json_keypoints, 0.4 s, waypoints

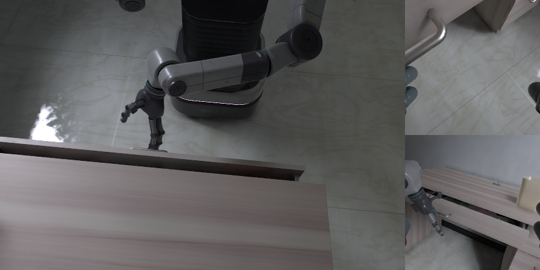R 419 -465 265, 92 38 -7, 39 -89 23, 126, tips 0 -75 146, 12 74 147, -12 74 147. L 702 -218 3, 39 -33 -86, -64 -77 0, 116, tips 0 68 145, 12 -64 147, -12 -67 146. Camera 1172 -14 870, -49 -2 -87, -9 100 3
{"right": {"points": [308.5, -510.7, 273.4, 390.7, -399.6, 247.8, 447.4, -529.9, 281.7], "thumb": [0.0, -74.9, 145.6], "index": [11.5, 73.6, 146.7], "middle": [-11.5, 73.6, 146.7]}, "left": {"points": [655.2, -178.0, 106.4, 658.2, -270.1, 3.6, 745.7, -165.4, 2.9], "thumb": [0.0, 68.0, 145.4], "index": [11.5, -64.5, 147.0], "middle": [-11.5, -66.5, 146.2]}}

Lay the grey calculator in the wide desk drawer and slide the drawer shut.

{"right": {"points": [308.6, -510.6, 273.3, 390.8, -399.5, 247.7, 447.5, -529.7, 281.8]}, "left": {"points": [723.8, -175.8, 104.4, 728.4, -271.1, 3.5, 818.5, -163.9, 3.4], "thumb": [0.0, 68.6, 145.4], "index": [11.5, -72.0, 144.8], "middle": [-11.5, -67.0, 146.6]}}
